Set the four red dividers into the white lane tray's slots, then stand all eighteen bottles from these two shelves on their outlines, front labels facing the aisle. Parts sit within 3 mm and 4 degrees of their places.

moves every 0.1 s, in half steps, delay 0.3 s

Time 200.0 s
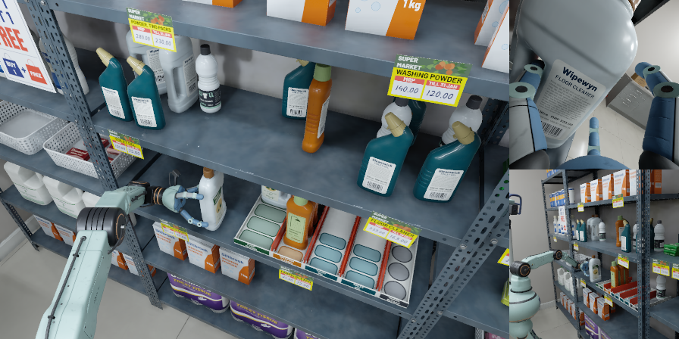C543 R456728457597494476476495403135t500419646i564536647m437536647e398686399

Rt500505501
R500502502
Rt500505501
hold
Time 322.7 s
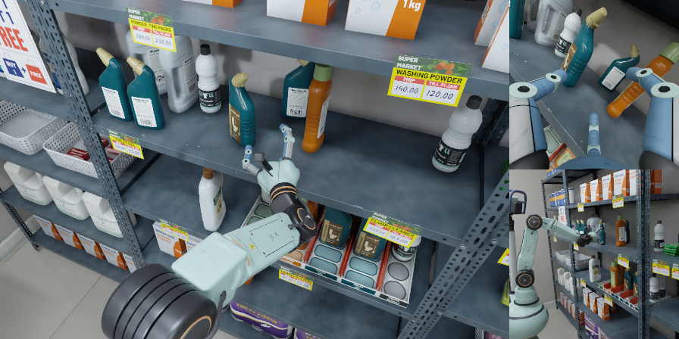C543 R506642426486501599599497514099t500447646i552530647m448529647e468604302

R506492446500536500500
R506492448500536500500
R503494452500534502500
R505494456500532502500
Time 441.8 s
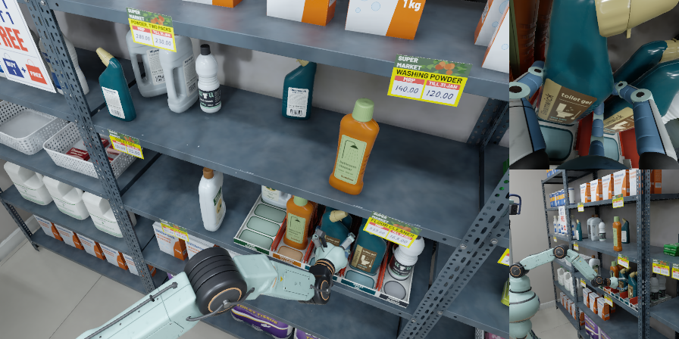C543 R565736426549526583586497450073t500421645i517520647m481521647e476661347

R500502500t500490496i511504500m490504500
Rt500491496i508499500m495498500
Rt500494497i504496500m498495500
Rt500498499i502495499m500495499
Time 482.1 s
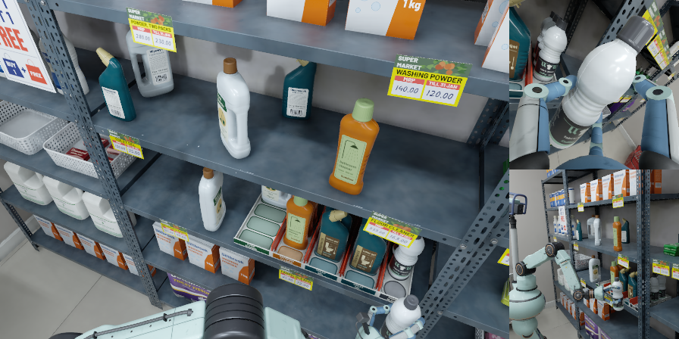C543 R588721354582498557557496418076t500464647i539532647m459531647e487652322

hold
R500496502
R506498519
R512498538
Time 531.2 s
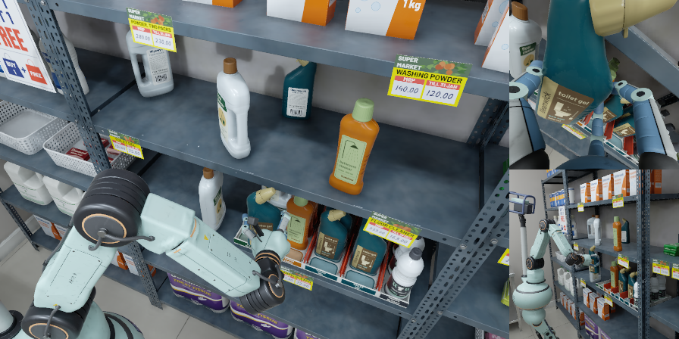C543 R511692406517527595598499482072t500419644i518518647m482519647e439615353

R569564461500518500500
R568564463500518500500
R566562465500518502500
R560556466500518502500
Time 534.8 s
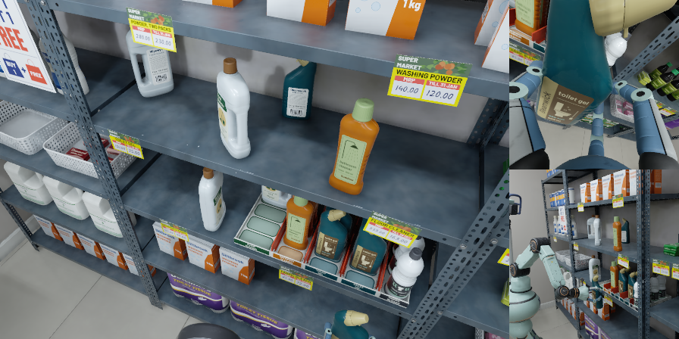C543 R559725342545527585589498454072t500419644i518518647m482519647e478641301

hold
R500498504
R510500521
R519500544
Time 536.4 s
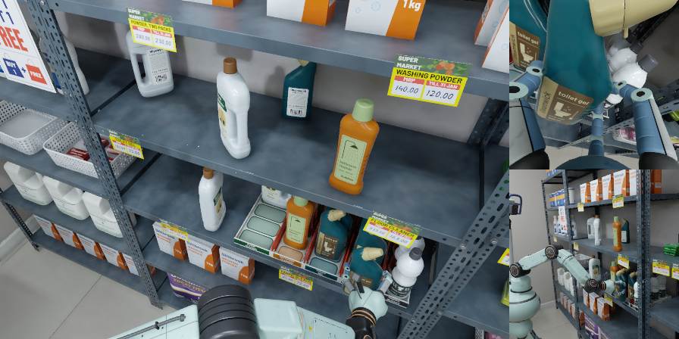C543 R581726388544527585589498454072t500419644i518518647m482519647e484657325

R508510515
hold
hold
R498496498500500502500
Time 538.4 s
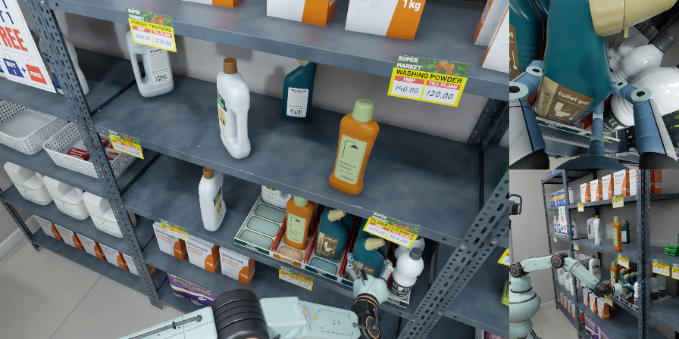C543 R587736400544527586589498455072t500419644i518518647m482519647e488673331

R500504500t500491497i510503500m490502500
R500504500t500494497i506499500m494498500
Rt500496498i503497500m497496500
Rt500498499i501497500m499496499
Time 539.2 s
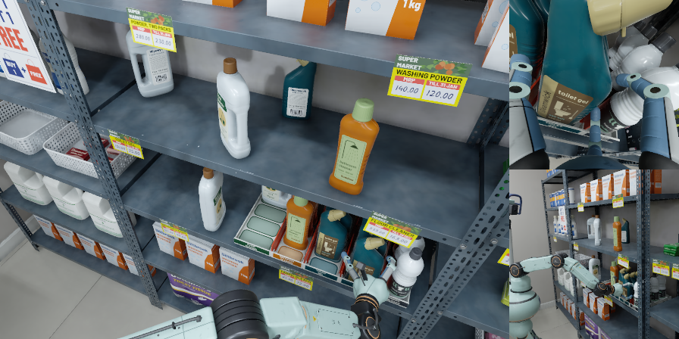C543 R587736400543526586589499455108t500401638i537523647m463523647e488673331

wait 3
R500502502
hold
hold
Rm499500500
hold
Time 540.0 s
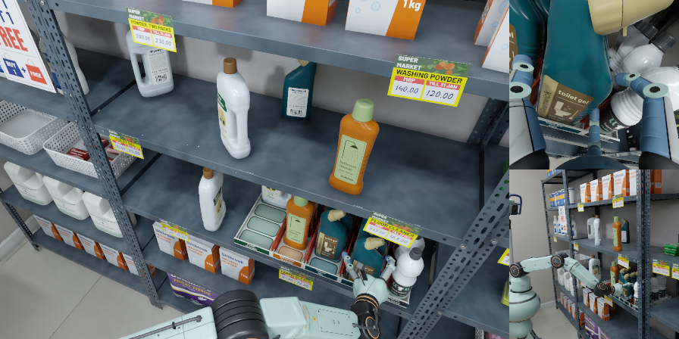C543 R587736400543526586589499455106t500404640i538522647m463522647e488673331

R499498488
R496498467
R483500454502500498500
R469500450504500496500
R452498465508502497500
R429496488512506497500
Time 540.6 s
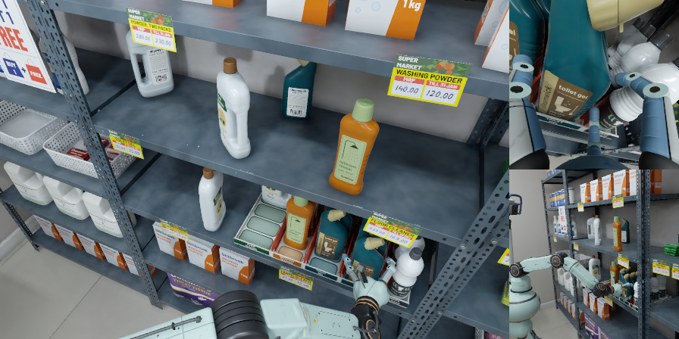C543 R586736397544527586589499455106t500404640i538522647m462522647e488672329

R415494509513508495500
R405492526508510497500
R400492535504510498500
R399492539502510498500
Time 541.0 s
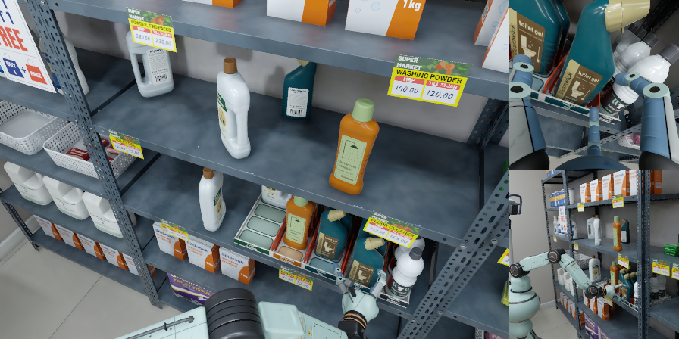C543 R575735390546520586588499453106t500404640i538522647m462522647e486662327

R403492542502510498500
R403492542502510498500
R403490544502510498500
R405490544504512498500
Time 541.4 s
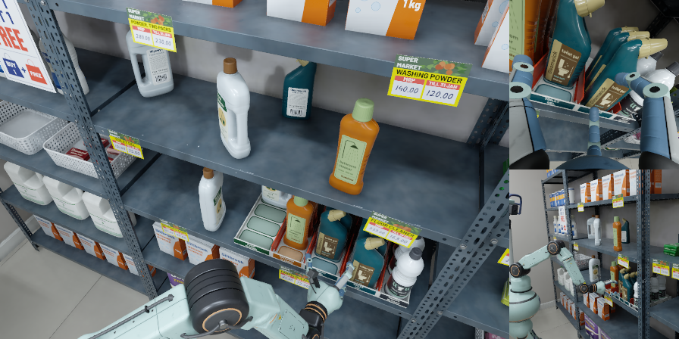C543 R554733397553515583584500446106t500404640i538522647m462522647e477650335

R408492546506510497500
R416494551511510495500
R438494550513508491500
R465498542513506491500
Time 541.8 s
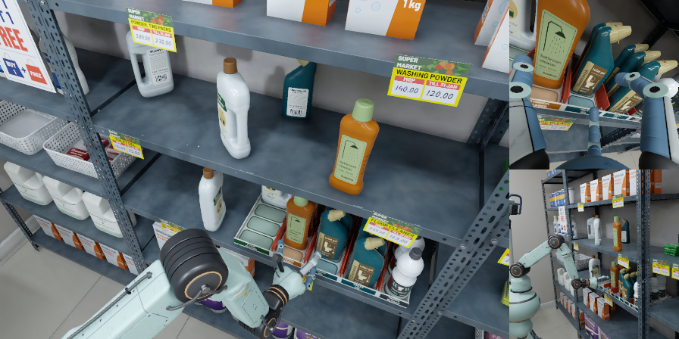C543 R533731406561512579579500439106t500404640i538522647m462522647e467643346

R487498529511502493500
R499500512
hold
hold
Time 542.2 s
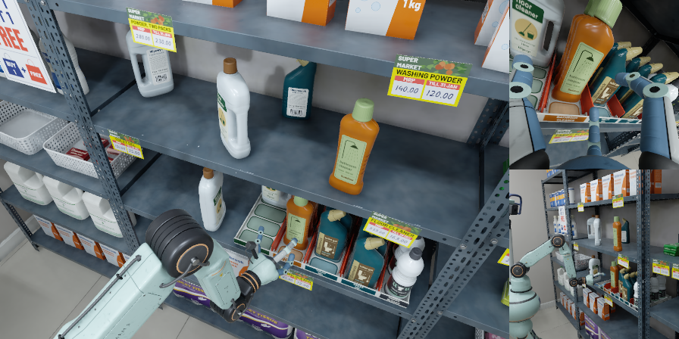C543 R519730416566502575575502434106t500404640i538522647m462522647e460645358

hold
Rt500520507i519511500m482510500
hold
Rt500520505i518510499m483510499
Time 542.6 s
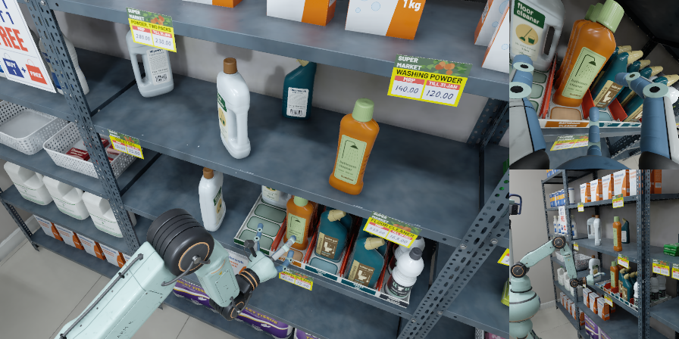C543 R519730418566500575575502434106t500404640i538522647m462522647e460646359

Ri512507499m488507499
Ri508505499m491505500
Rm494504500
hold
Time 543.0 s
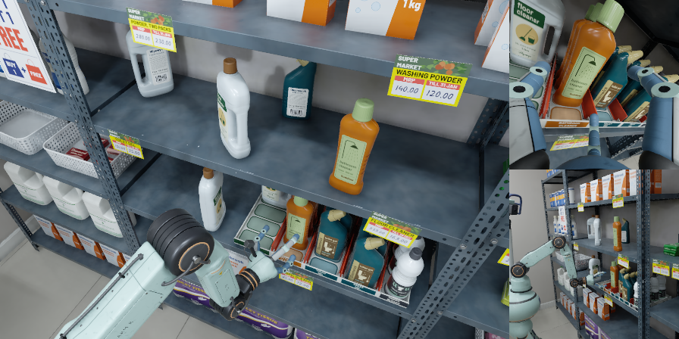C543 R519730418566500575575502434119t500425647i556532647m445532647e460646359

hold
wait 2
R508500515
R519498530
R528498541500500502500
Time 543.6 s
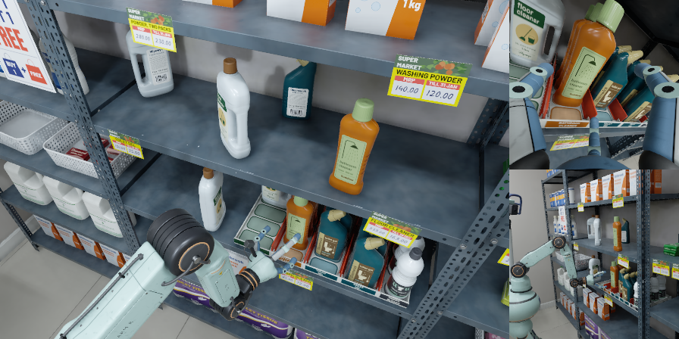C543 R519730418566500575575502434128t500427647i562536646m438536647e460646359

R531500548
R531500548
R531498544
R530498536
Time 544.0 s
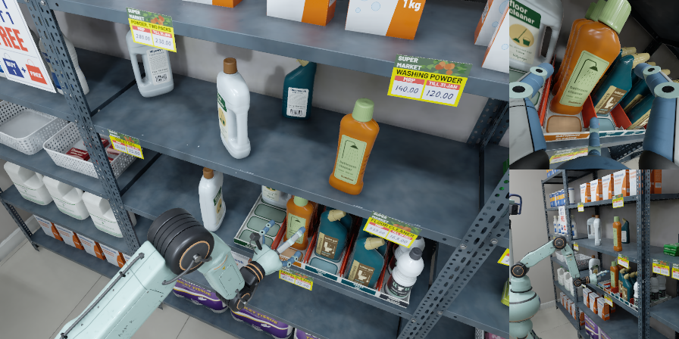C543 R524729425566500575575503434129t500427647i562536646m438536647e459647361

R529500531
R525500529
R519500524
R511500513
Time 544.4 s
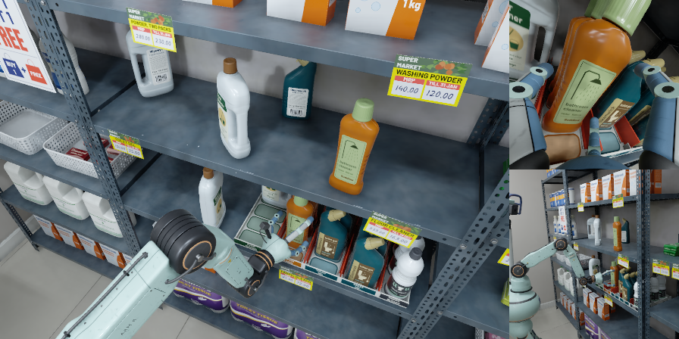C543 R531729434566500575575503434129t500427647i562536646m438536647e460651363

hold
hold
Rt500508500i491495500m508495500
Rt500517502i484491502m515491502
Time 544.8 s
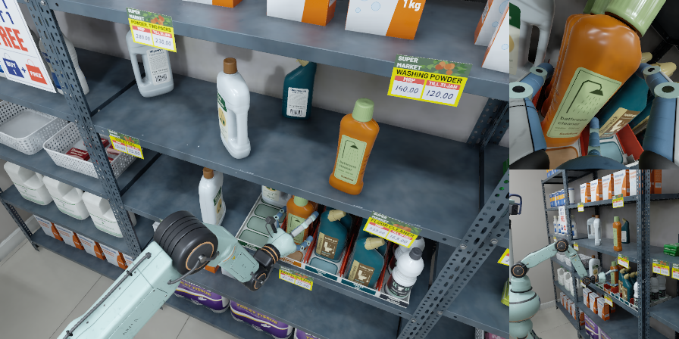C543 R534729438566500575575503434129t500427647i562536646m438536647e461654364

Rt500517502i484491502m515491502
Rt500515500i487492500m513492500
Rt500512499i488491499m512492499
Rt500515499i487489499m513490499
Rt500520498i486486498m513488498
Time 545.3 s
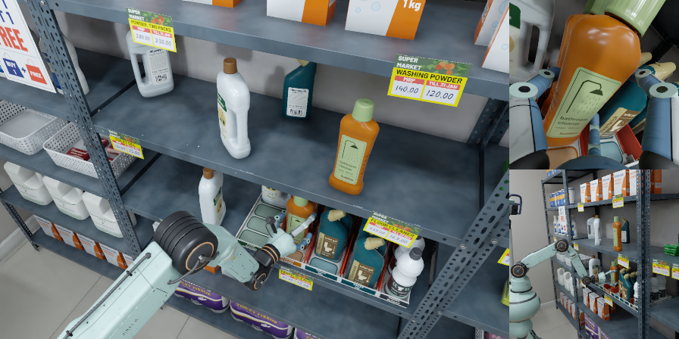C543 R534729438566500575575503434103t500440648i551530648m449530648e461654364

Rt500526498i485483498m514485498
Rt500531496i485480497m514482497
Rt500533496i486479497m514480497
hold
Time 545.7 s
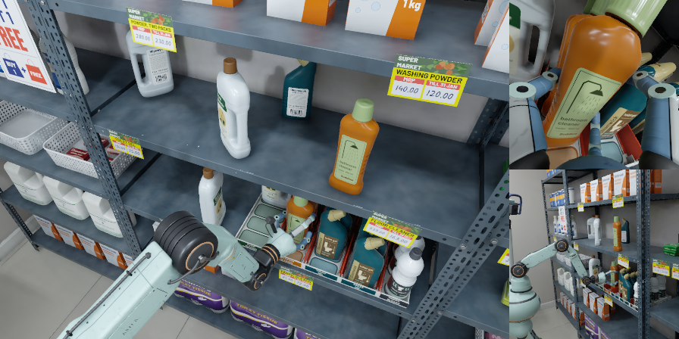C543 R534729438566500575575503434094t500442647i545529647m455529647e461654364

hold
R500492500
R500488500
R500488500
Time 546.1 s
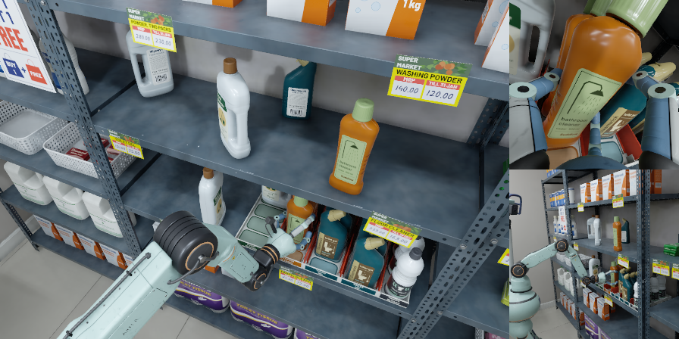C543 R534729438566500575575503434092t500443647i545528647m456528647e461654364

R500492500
hold
R500496500
hold
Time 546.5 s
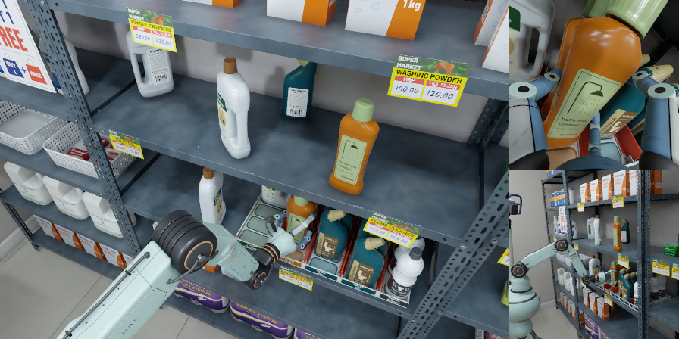C543 R534728438566501575575502434092t500444647i545528647m455528647e460653364

hold
hold
R498494496
R495492493502500500500
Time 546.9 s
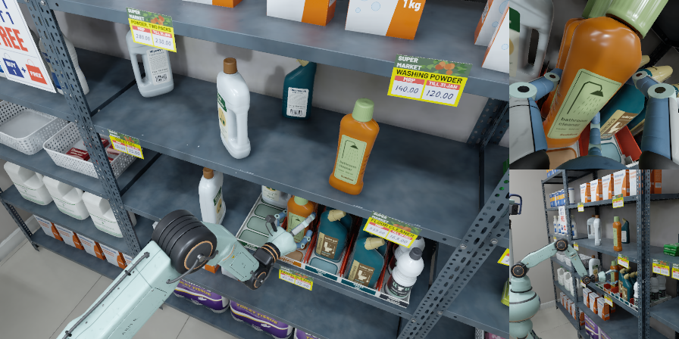C543 R534728438566500575575502434092t500444647i545528647m455528647e460652364

R493488489502500498500
R490480483502500496500
R488464477
R485452472
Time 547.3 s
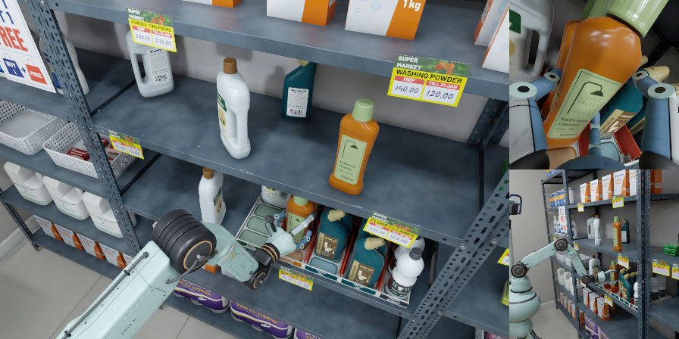C543 R534727437566500575575503434092t500444647i544528647m455528647e460652364

R474448477
R463454486500498500500
R450464497500496500500
R441476502502496500500
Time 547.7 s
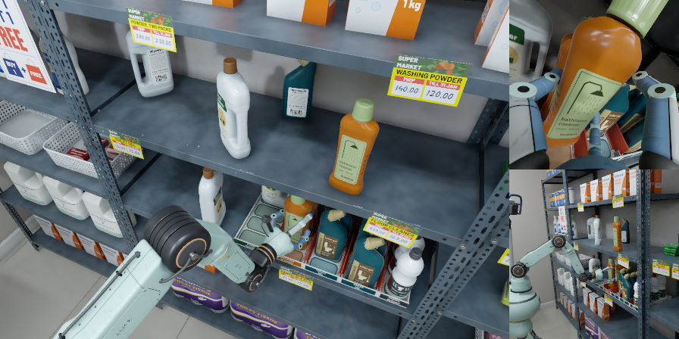C543 R531719432566498575575502434092t500444647i544528647m455528647e458645360

R429486504502496500500
R423494506500494500500
R421498507500494500500
R419502507500496500500
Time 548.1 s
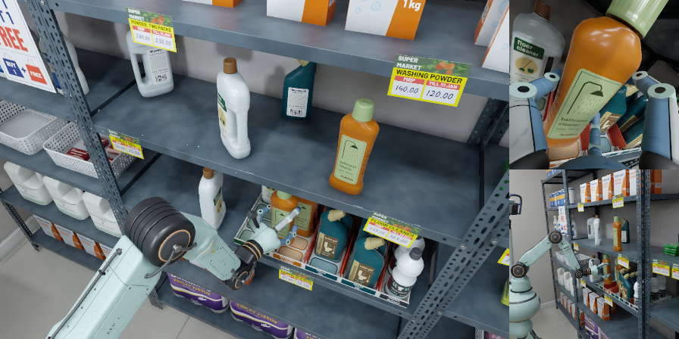C543 R519712431564498577577502436092t500444647i544528647m455528647e451636358

R408506510500494500500
R398510511502494500500
R394510511502494500500
R394510513500494500500
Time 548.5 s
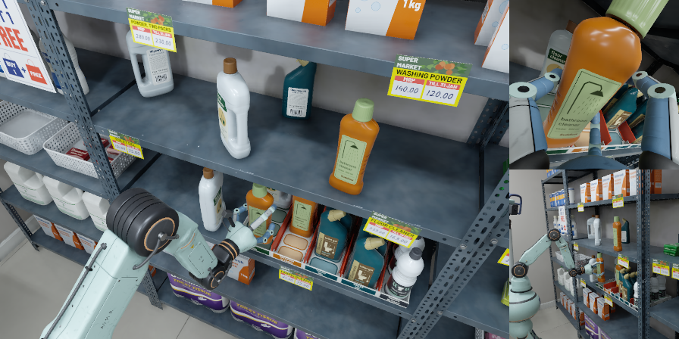C543 R500713433561498579579502439092t500444647i544528647m455528647e444633361

R396510513500494500500
R394512515500492500500
R395512519500492500500
R397512523500494500500
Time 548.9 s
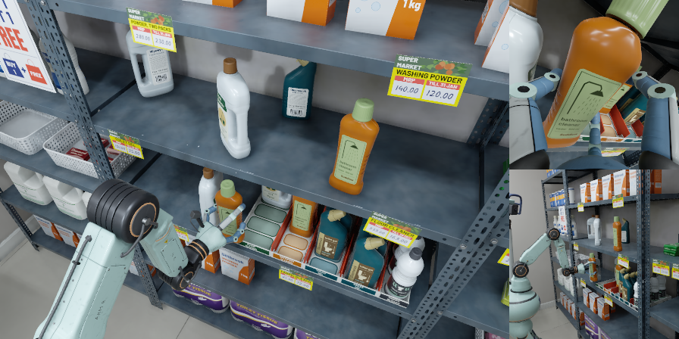C543 R477715436557498582582502443092t500444647i544528647m455528647e433632367

R402512530500494500500
R410510536502494500500
R416510549502494502500
R421510560500494502500
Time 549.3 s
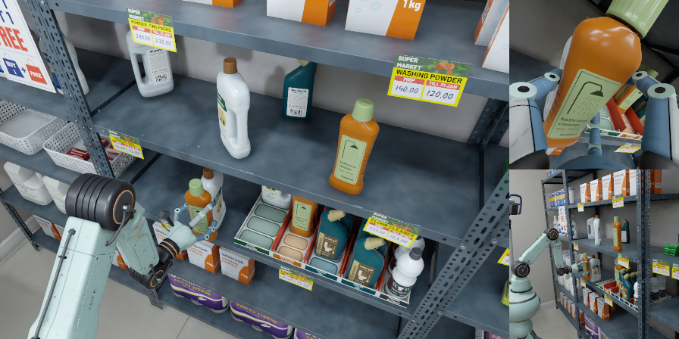C543 R456718440553498584585502447092t500444647i544528647m455528647e420634374

R422508568500494500500
R426510572500494500500
R425510576500492500500
R427510579500492500500
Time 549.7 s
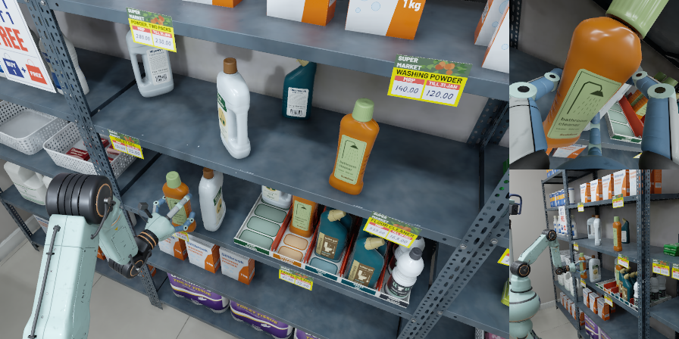C543 R435721453550498587587503451092t500444647i544528647m455528647e407637380

R427508579500494502500
R427504577500494502500
R432504573500492500500
R438504566500492500500
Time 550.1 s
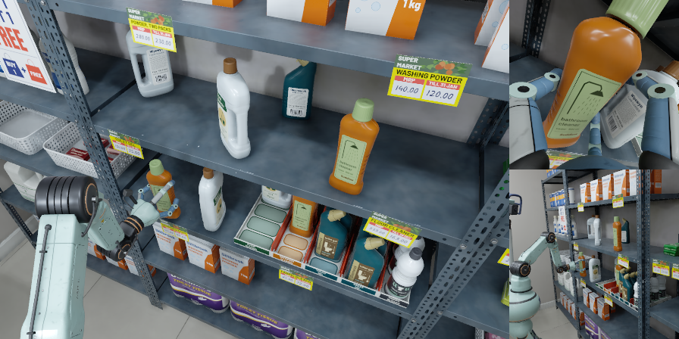C543 R419724470546498589589502454092t500444647i544528647m455528647e396643384

R452508551
R470512531
R486518515
R498518504
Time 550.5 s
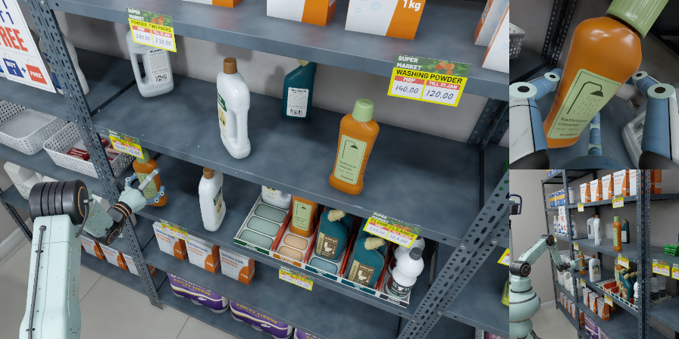C543 R405725484542498591591502458092t500444647i544528647m455528647e388650388

R502512500500498500500
hold
hold
hold
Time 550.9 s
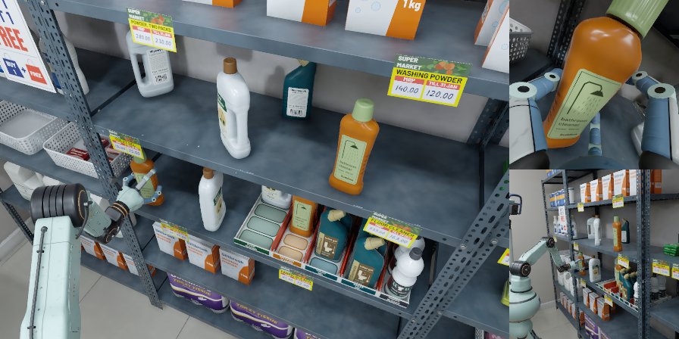C543 R401729489542498591591502459092t500444647i544528647m455528647e386656390

hold
hold
hold
R500500498
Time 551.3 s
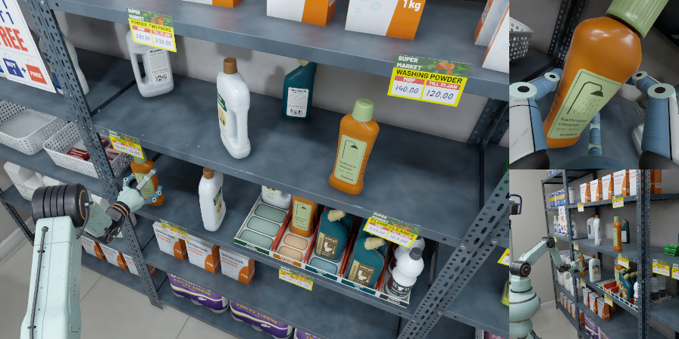C543 R401730489541498591591502459092t500444647i544528647m455528647e386656390

R500502498
R500502500
hold
hold
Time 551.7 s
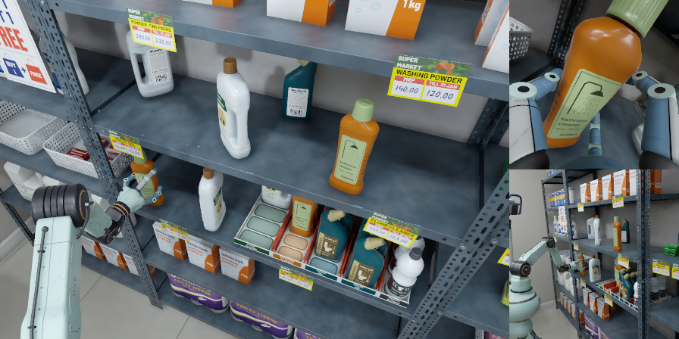C543 R401730489541498591591502459092t500444647i544528647m455528647e386656390

hold
hold
Rt500486499i511506500m489506500
Rt500482498i514508499m486508499
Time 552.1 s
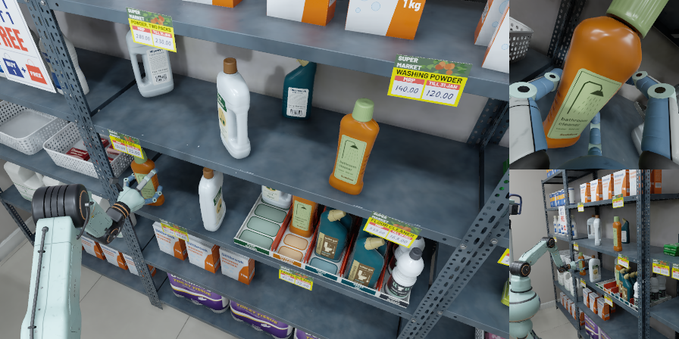C543 R402730489541498591591502459092t500444647i544528647m455528647e386656390

Rt500478496i518510497m482510497
Rt500484497i518511495m484509497
R500502500t500494500i510505499m492504500
Rt500503502i504501501m496501501
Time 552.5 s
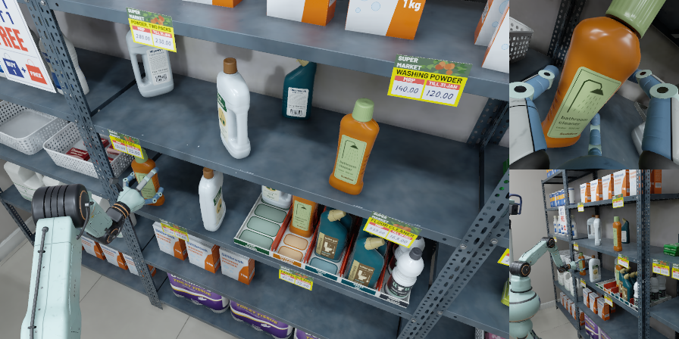C543 R401730489541498591591502459114t500431646i553534647m446533647e386656390

Rt500508502i501498502m498499501
Ri500498502m499499501
Rt500504501
hold
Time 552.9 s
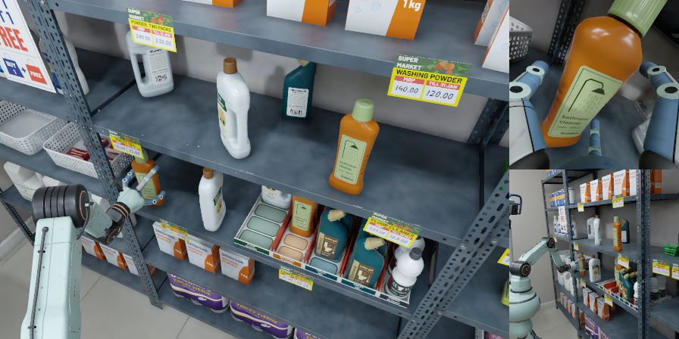C543 R401730489541498591591502459138t500423646i566540645m435539646e386657390

Rt500501500
Rt500501500
R498500496
R491500475
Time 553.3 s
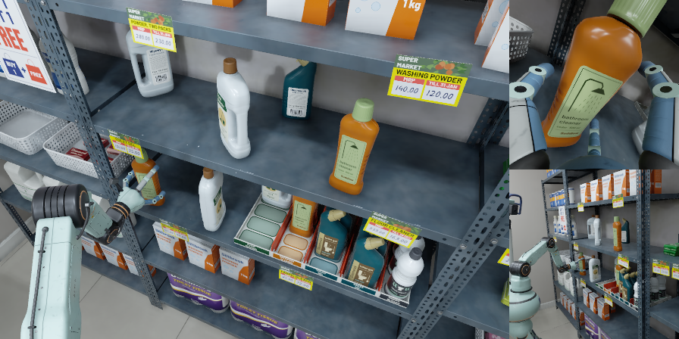C543 R401730489541498591591502459134t500428647i567539647m434539647e386657390

R483500452
R482498440498502502500
R489498434493504505500
R514500431487510511500
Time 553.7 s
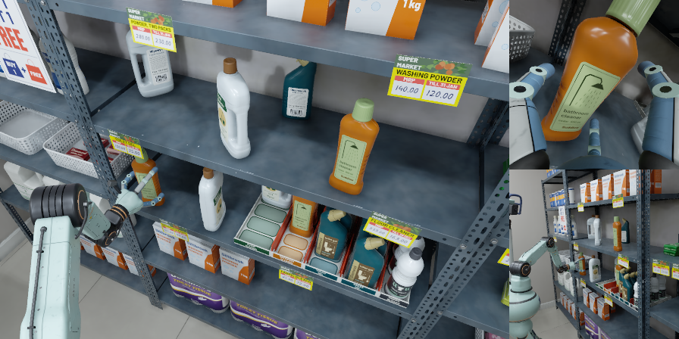C543 R400731485541498591591502459133t500429647i566539647m434539647e386656390

R537500434482518514500
R560500434480524516500
R571502435482526516500
R577502438484526514500
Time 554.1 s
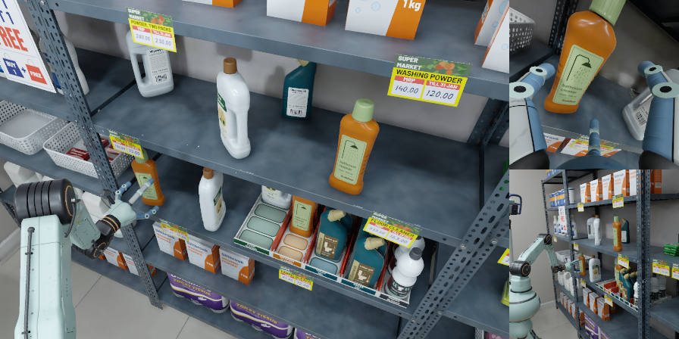C543 R401731470545507589589504455133t500429647i566539647m434539647e383648385

R581502438484528514500
R581500438486528517500
R581500438488528517500
R579500438488528517500
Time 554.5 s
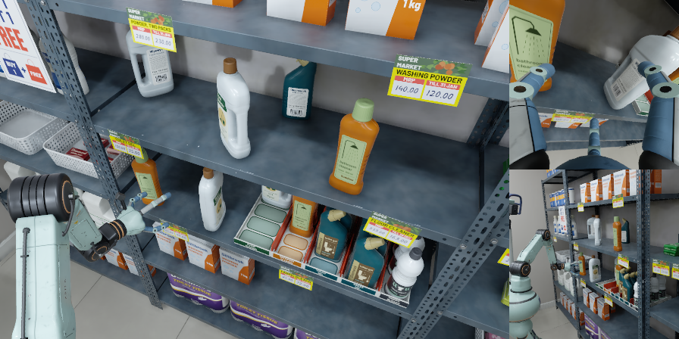C543 R417732456559524577578507438133t500429647i566539647m434539647e388637379

R579502438488530517500
R579502440488528517500
R581502440490528519500
R581500438490530519500
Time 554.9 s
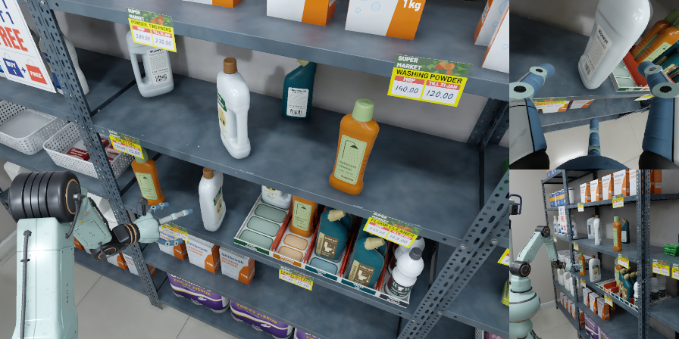C543 R435732441569538561563510423133t500429647i566539647m434539647e396629373

R581500438492530519500
R579502440494528519500
R581502440494528519500
R579500442494526519500
